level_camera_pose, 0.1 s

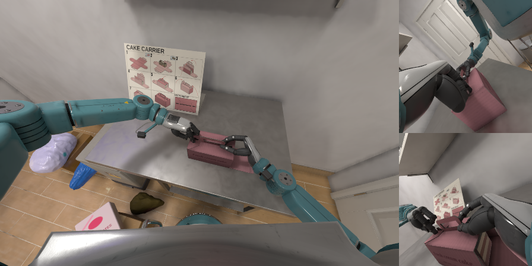R 96 446 270, -94 21 28, 23 -20 95, 0, tips 14 35 125, 27 49 121, 3 48 120. L -24 447 286, 48 87 -13, -84 50 22, 0, tips 21 -44 80, 18 -46 124, 6 -44 75. Base. Head -2 54. Camera 543, 0 81 58, 100 0 0
R524611318406521528523480595000t500500500i500500500m500500500 L494612321548587487416550522000t500500500i500500500m500500500 B500500500 E500500

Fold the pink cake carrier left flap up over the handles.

R524612318406521525525494597000t502525491i494491497m503492496 L494613321548587487416550522000t500499500i498490503
